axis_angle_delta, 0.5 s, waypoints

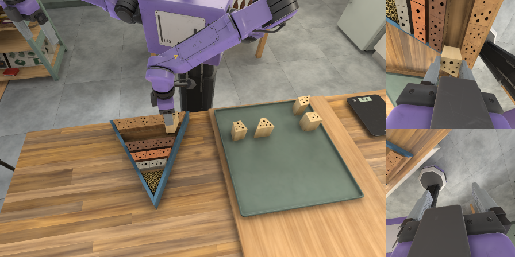R 388 -413 352, 0 0 -100, 0 -100 0, 94. L 450 59 167, 0 0 -100, -90 -43 0, 45. Base. Camera 875 287 787, -53 -17 -83, -30 95 0

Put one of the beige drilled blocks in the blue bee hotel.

right position: 0.0 0.0 0.0
left position: -0.1 0.1 -2.4; rotation: 0.38 0.34 0.86 0.1; gripper: 3.5
base: 0.0 0.0 0.0
